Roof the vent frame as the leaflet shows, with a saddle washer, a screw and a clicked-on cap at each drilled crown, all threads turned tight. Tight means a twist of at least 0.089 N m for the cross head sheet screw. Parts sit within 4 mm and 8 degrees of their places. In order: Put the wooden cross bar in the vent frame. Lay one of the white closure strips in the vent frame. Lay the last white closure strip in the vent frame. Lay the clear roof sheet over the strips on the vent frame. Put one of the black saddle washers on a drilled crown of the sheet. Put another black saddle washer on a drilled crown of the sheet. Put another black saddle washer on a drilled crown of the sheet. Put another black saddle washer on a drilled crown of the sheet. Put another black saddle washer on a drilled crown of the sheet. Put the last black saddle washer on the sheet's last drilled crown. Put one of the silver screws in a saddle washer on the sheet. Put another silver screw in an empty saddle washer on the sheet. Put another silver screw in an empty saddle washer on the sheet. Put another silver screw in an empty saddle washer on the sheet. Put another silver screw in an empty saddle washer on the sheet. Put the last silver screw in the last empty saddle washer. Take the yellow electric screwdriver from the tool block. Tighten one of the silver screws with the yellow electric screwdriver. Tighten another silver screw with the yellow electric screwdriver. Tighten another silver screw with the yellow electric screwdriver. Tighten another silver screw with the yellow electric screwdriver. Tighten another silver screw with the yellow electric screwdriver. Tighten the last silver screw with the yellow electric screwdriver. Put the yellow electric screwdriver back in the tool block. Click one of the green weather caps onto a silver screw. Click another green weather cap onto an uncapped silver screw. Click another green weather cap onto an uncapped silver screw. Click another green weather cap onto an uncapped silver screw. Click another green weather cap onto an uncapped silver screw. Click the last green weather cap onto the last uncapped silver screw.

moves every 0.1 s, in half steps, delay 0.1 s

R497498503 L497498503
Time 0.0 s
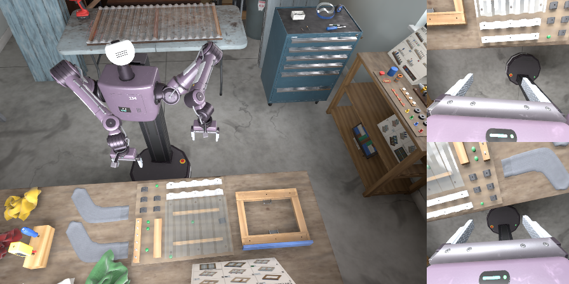C555 R399781411500600500400500505110e346680466 L495769444500600500400500505110e500692520

R497494503 L497492503
R499480501e503484497 L499478501e501480496
R499462501e503466497 L499462501e501462496
R497452503e503458500 L497452503e501454496
R497452503e503458500 L497452506e498456496
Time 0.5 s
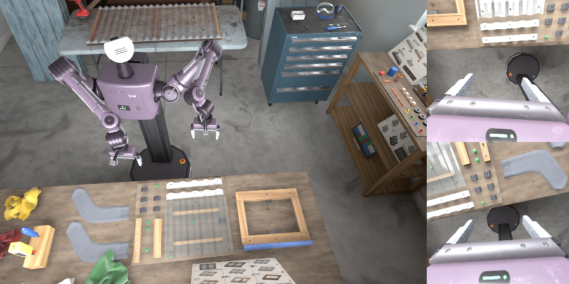C555 R399774411500600500400500505110e346674467 L495762444500600500400500505110e500685520

R497456503e503460497 L497456503e501458496
R497468503e504464493 L497468503e505462494
R499486501 L499486501
R499498501
hold
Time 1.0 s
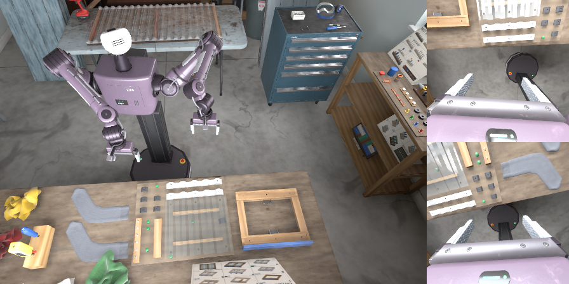C555 R399768411500600500400500505110e346666466 L495756445500600500400500505110e500678520

L497496503
hold
hold
L500498503
L504504501497500500500
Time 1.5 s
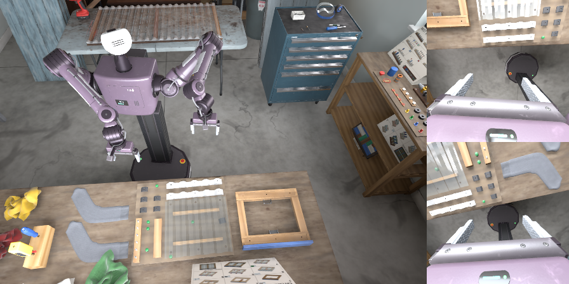C555 R399768411500600500400500505110e346667466 L495756445500600500400500505110e500678520

L510510501496500502500
L516518504492500503500
L519524504490500505500e522532518
L520532502490500505500e526538516
L521540501489502503500e528544517
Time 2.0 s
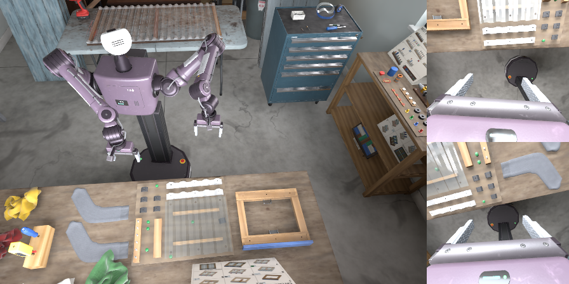C555 R399768411500600500400500505110e346667466 L499761444497600494400497505110e503683524

L515546498487504505500e529552519
L510552493486504506500e529558516
R497498503 L504558490485506505500e529564510
L495562487486508503500e530566509
L488564483486510503500e527566498
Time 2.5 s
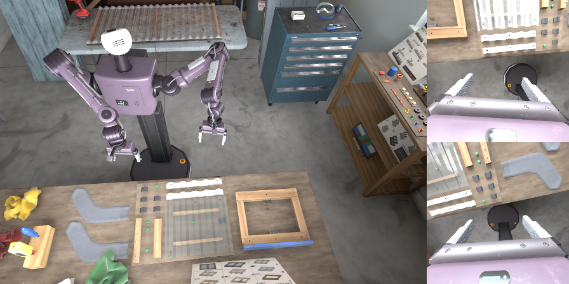C555 R399767411500600500400500505110e346667466 L503776442491598482401493510110e511698529

L479562478487512502500e527566492
L471560476487514502500e524564486
L465556473489514500500e522560482
L462548473489514500500e518554478
L461542475489514498500e515550478
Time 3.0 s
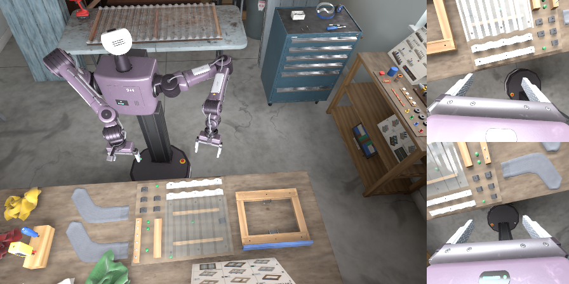C555 R399768411500600500400500505110e346667466 L496793435486595472403493523110e517715527

L459536476490514496500e513540474
L462530479493514496500e513534474
L468522481493512496500e509530476
L473516485493510496500e505522480
L478512491494508497500e504514484
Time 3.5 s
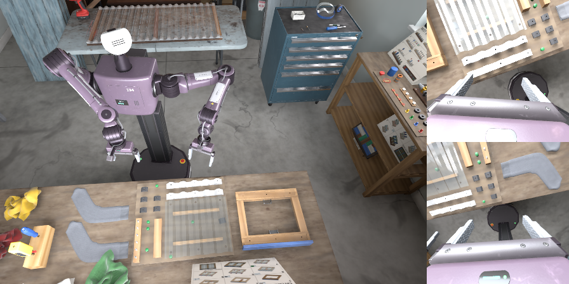C555 R399767411500600500400500505110e346666466 L487802428485593467406498535110e521726521

L486508495497506497500e504510487
L491502497
hold
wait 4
L497496503
L497496506
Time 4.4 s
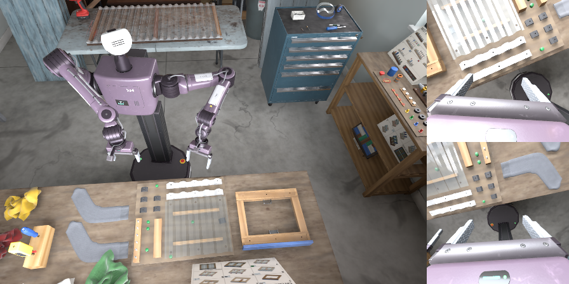C555 R399767411500600500400500505110e346667466 L485804427486593466408500538110e521728519

hold
hold
hold
hold
R499498501499502499500
R500498503500506497500
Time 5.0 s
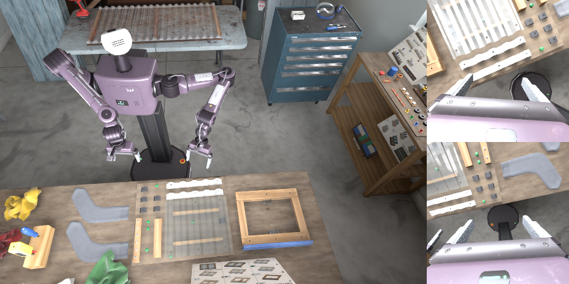C555 R399767411500600500400500505110e346667466 L484803427486593466408500538110e521728519

R502498504501510496500
R503496503501514493500
R506496503503520491500
R506496503505524488500
R507494501505530486500
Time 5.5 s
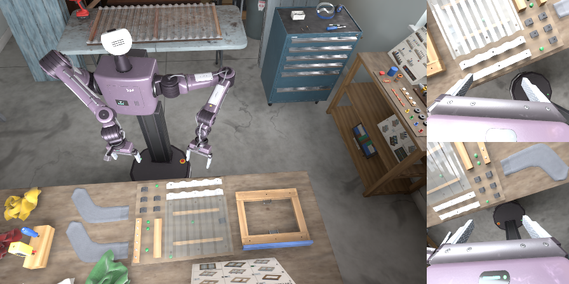C555 R401767411507600502402507521110e341668464 L484803427486593466408500538110e521728519

R507492501505534486500e468508484
R508490500508538483500e468510484
R510488498511544483500 L499498501
R507486495512548481500
R505486494516552480500
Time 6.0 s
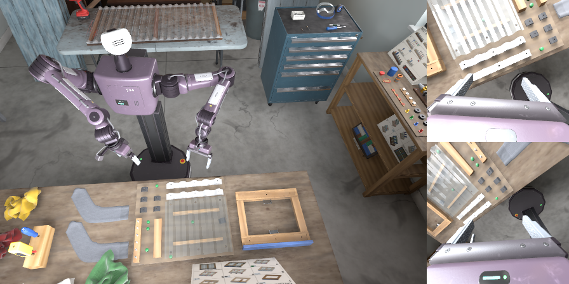C555 R404765410522597504417516553110e332670460 L484803427486593465408500538110e521728519

R503484491518556478500
R500480489520560478500e444528484
R495478485525564476500e443532488
R492478482527568476500e437538488
R485478478532570475500e434544488
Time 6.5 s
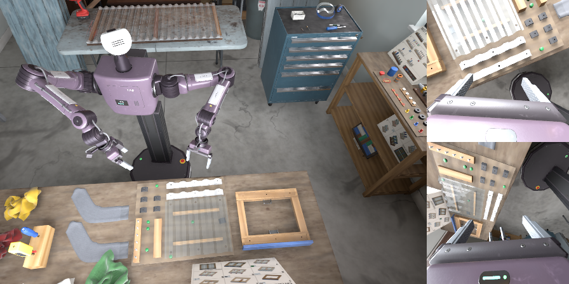C555 R404760406544590504464514592110e316678456 L484804427486593466408500538110e521728519

R478478474536572473500e435546494
R471478470540574474500
R465478467543574474500
R458480463544576473500
R448484462548576471500
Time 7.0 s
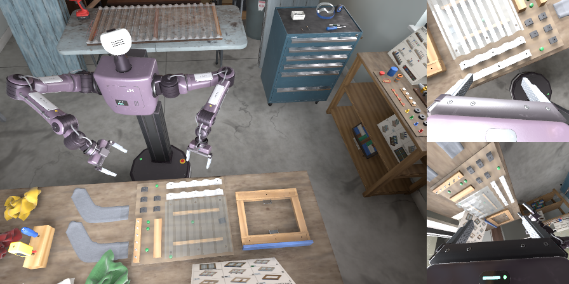C555 R397754398565576496532478592110e297690455 L484803427486593466408500539110e521728519

R438488461550576470500
R431492460551578468500
R424494462554576468500
R415498462555576467500
R410502465555574464500
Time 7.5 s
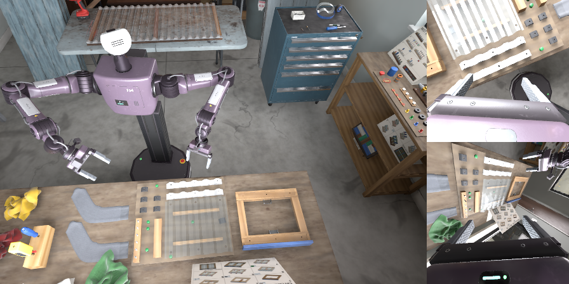C555 R379752386575562477566430529110e279706462 L484803427486593465408500538110e521728519

R403506470554574463500
R396510474552572464500
R392514479551570463500
R389518484550568461500
R388520491548566463500
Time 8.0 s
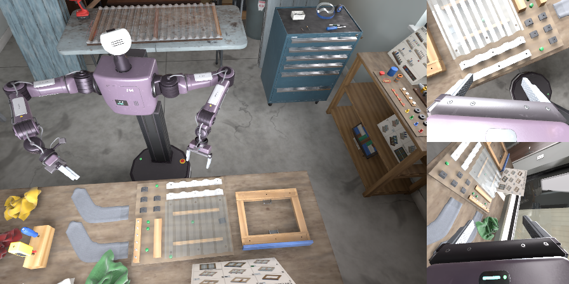C555 R351755378572553454529418451110e267719477 L484803427486593466408500538110e521728520

R388520497545564463500
R390520501540564463500
R393520507537562463500
R394522514535558465500
R400520519530554468500
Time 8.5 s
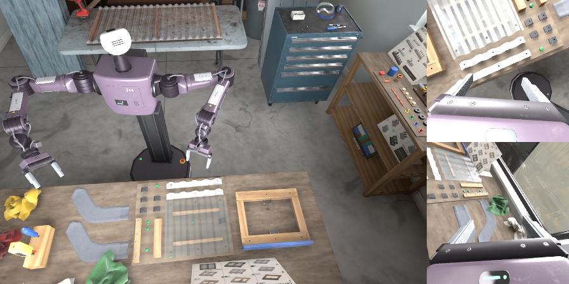C555 R320761378556552435463446425110e261726495 L484803427486593466408500538110e521728519

R406518522526552469500
R413516523524548471500
R419514523522544474500
R426512524517540475500
R433512525513536480500
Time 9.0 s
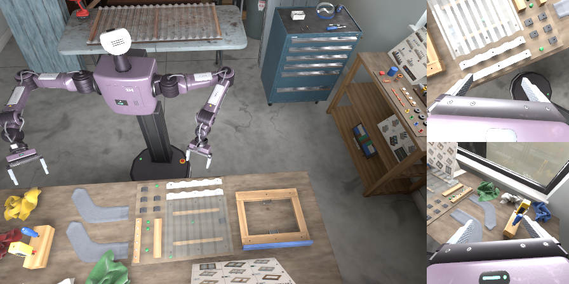C555 R294766384537555425418481446110e261729512 L484803427486593466408500538110e521728519

R441508525511532483500e503494532 Le499500499
R451506523509528484500
R460504520508522486500
R470504518507518490500
R478502512504514493500
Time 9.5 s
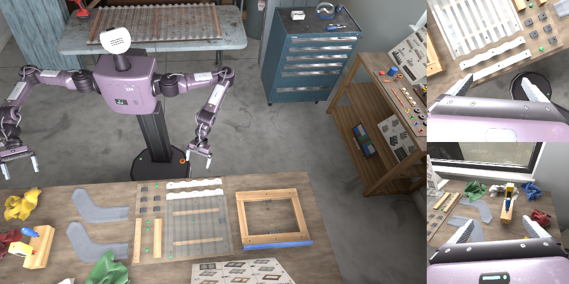C555 R281768389527557422406497465110e261729518 L484803427486593465408500539110e521728519

R486500509503508497500
hold
hold
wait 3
R502498504
hold
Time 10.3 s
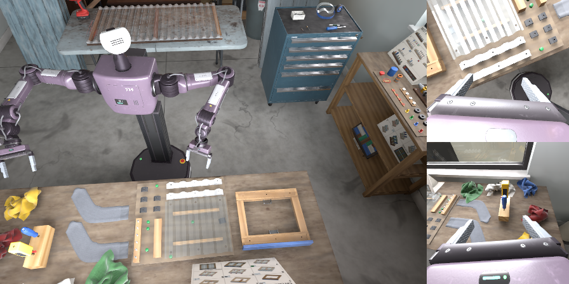C555 R279768390524558422405500470110e262729520 L484803427486593466408500538110e521728519

hold
R499498504500500500460
R496502516501498501460
R493508529502494504460
R485520552503486508500
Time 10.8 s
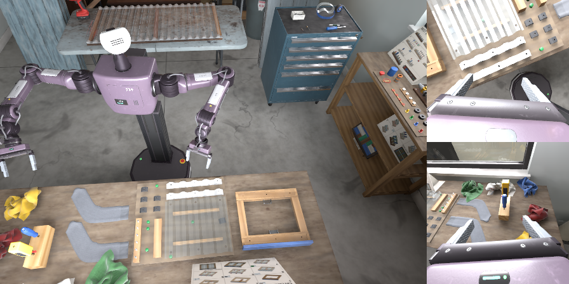C555 R278769392525558423405499469104e262729521 L484803427486593466408500538110e521728519

R476528573508480512460
R471532590509478514466
R468536596508476515500
R468540599509474517500e516498548
R468538599512474517500
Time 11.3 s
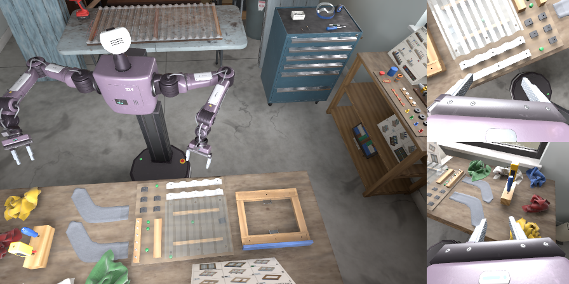C555 R271778414531567432414490451049e265728534 L484803427486593465408500538110e521728519

R467538597512474517500
R467540597509474517500
R468538599509474517500
R467538600511476518500
R465536599511476518500
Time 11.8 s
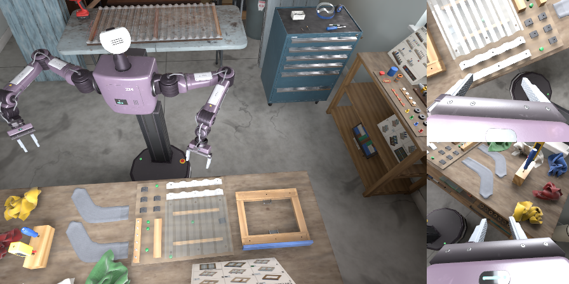C555 R262789441534578447431483430049e271723545 L484803427486593466408500538110e521728519

R467536597510474515500e513470515
R467538597510474515500e512476511
R465538599509474517500
R465538599509474517500
R465538599511476518500
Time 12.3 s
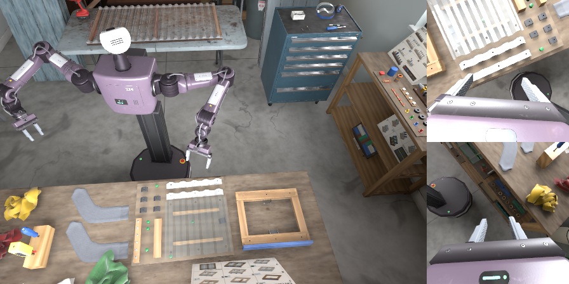C555 R251800470532588464455481413049e276713550 L484803427486593466408500538110e521728519

R463538599511476518500
R464536600509474517500
R465536599509474517500
R464536598511476518500e507482501
R463536599511476518500e504488498
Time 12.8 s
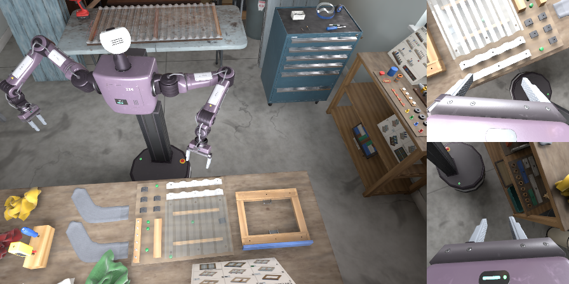C555 R241811497524595479480484403049e278706550 L484803427486593465408500538110e521728519

R463536599509474517500e503488497
R464536598509474517500e503488497
R464536598511476518500e501494499
R464536598511476518500
R463536596509476517500
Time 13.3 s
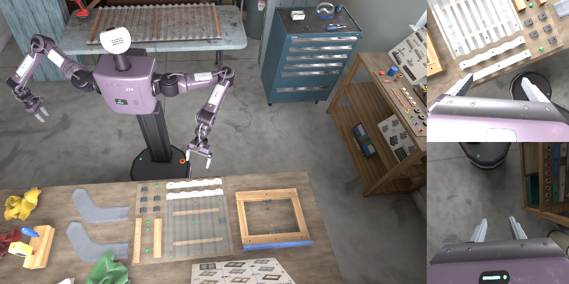C555 R231820521513599491503491400049e278704549 L484803427486593465408500538110e521728519

R465532590509476517500
R470528579508480515500
R479520557506486511500
R486512536505490507500
R492504517
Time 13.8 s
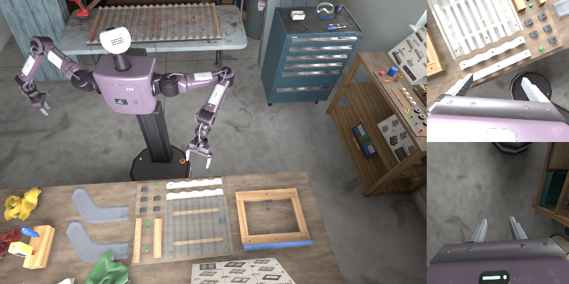C555 R223828542502600499522499402049e277705549 L484803427486593465408500538110e521728519

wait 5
R503500500
hold
hold
R500498500
hold
B500502504
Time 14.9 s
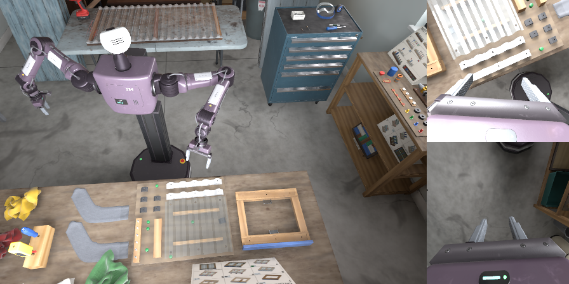C555 R223828543501600500523500403049e277705549 L484803427486593465408500538110e521728519

B502506514
B503512529
B504519543
B505524555
B506528563
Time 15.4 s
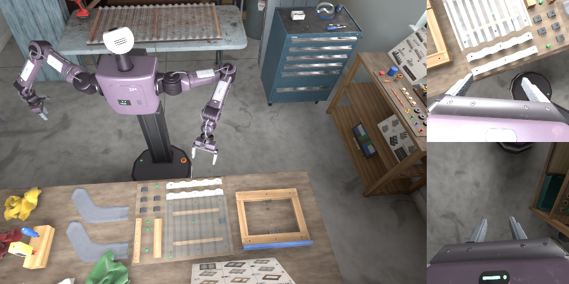C555 R227829524501600500533500406049e283705532 L499803436490593464404501529110e528728533

B506530569
B506531571
B506530569
B506527564
B505523555
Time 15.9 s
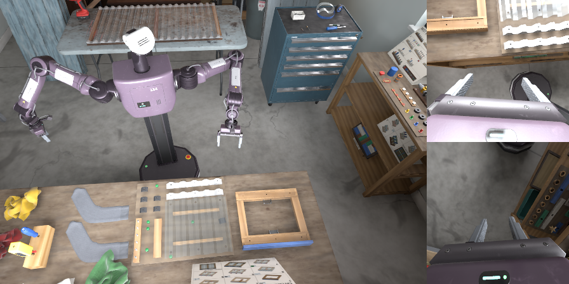C555 R249828478501600501556500417049e300705500 L535803463499593463400500503110e537728565

B504519544
B503514531
B502507516
B502503509
B504504515
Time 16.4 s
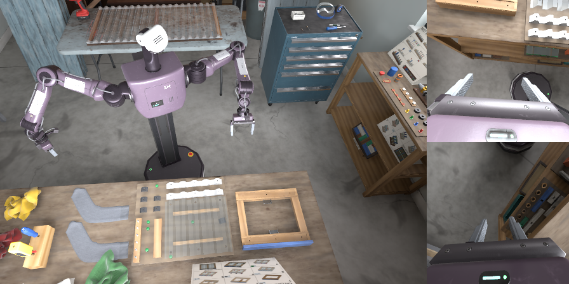C555 R264828459500600501566500425049e309705489 L549804480503593463400500491110e538728578

R499502499 B509509530
B513515544
B516520556
B518523564
B520524569
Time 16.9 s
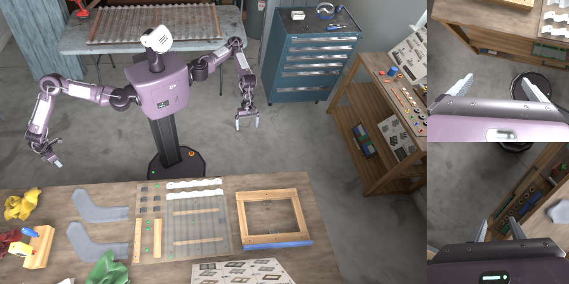C555 R284828433501600500577500436049e327705467 L562803497509593464403500476110e537728595

B520524570
B519523568
B517521562
B514518552
B511513540
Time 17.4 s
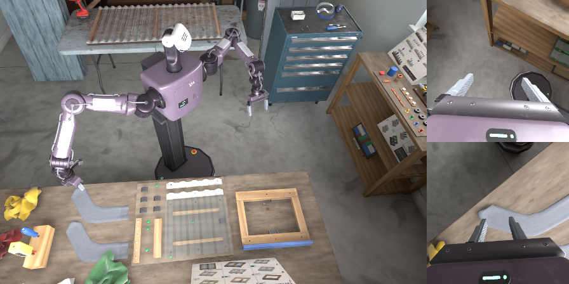C555 R323828400500600501590500456049e353705445 L579803526517593467411500454110e532728614

B508508527
B504504513
B503502509
B507503518
B514505534
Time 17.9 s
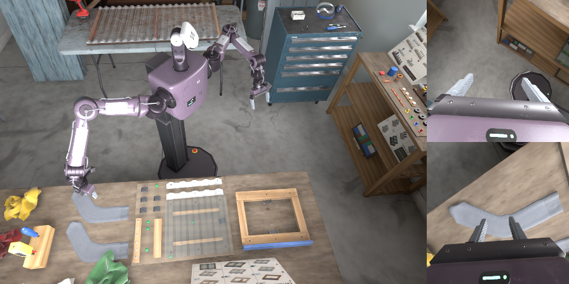C555 R341828389500600501594500465049e369705436 L583803540521593469416500445110e528728623

B520508548
B524510559
B527512566
B528512570
B528512571
